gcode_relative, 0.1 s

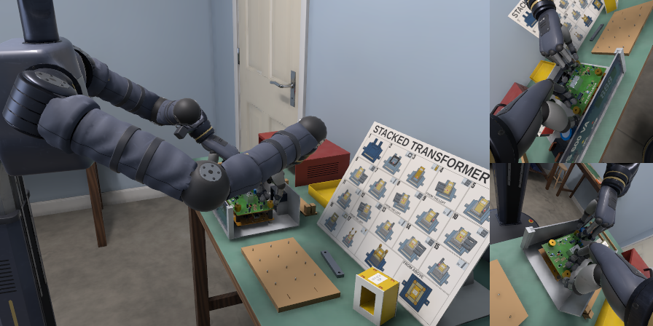R 543 -108 900, 0 0 -100, -54 84 0, 20, tips 15 29 124, 24 64 125, 6 65 125, -10 40 66, -21 39 59. L 450 9 901, 0 0 -100, -89 45 0, 21, tips 15 -29 124, 23 -65 125, 6 -65 125, -10 -40 66, -21 -39 60. Base. Camera 244 -1077 1397, 22 90 -37, 97 -24 -2

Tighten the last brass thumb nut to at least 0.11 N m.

T1 G91 G1 X0.0 Y0.0 Z0.0 A0.0 B0.0 C0.0 S20.0
T2 G91 G1 X0.0 Y0.0 Z0.0 A0.0 B0.0 C0.0 S20.8
